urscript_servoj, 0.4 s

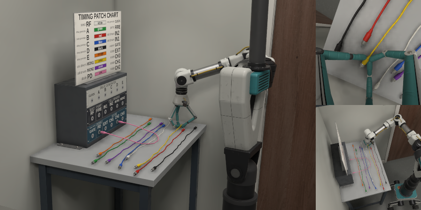R joints 99 73 -117 100 88 -71 15, 515 -505 -19, 0 0 -100, 98 21 0, 6, tips 0 -12 166, 5 6 165, -5 7 166. Torso joints 362. Base. Camera -414 1269 656, 50 -83 -26, -85 -52 2
servoj([1.7362, 1.2760, -2.0380, 1.7517, 1.5365, -1.2327, 0.2614])
rq_move(246)
set_thumb([0.000, -0.012, 0.166])
set_index([0.005, 0.006, 0.165])
set_middle([-0.005, 0.007, 0.166])
set_torso([0.362])
set_base([0.000, 0.000, 0.0000])

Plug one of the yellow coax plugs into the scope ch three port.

servoj([1.8082, 1.2234, -1.9723, 1.7217, 1.5754, -1.3792, 0.1513])
rq_move(243)
set_thumb([0.000, 0.007, 0.155])
set_index([-0.011, -0.006, 0.152])
set_middle([0.011, -0.006, 0.153])
